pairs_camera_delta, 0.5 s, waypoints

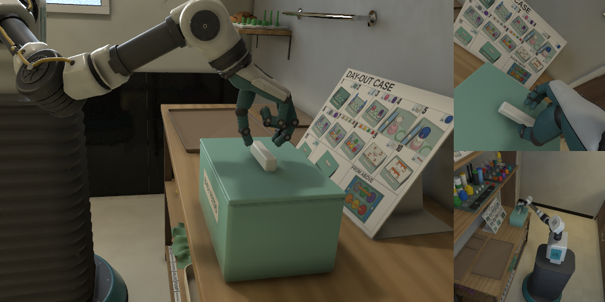R 64 -23 704, -2 94 34, 98 -5 18, 37, tips 15 21 124, 24 73 125, 7 73 125, -10 40 66, -21 39 59. Base. Camera 1186, 4 -94 -34

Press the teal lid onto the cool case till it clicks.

position x=-31 y=-71 z=-36 rotation rx=+0.0 ry=-0.1 rz=+0.1 grip=+23 thumb thumb_x=+0 thumb_y=-12 thumb_z=+0 index index_x=+0 index_y=+12 index_z=+0 middle middle_x=+0 middle_y=+12 middle_z=+0 ring ring_x=+0 ring_y=+0 ring_z=+0 little little_x=+0 little_y=+0 little_z=+0 | base forward=+0 left=+0 turn_left=+0.0
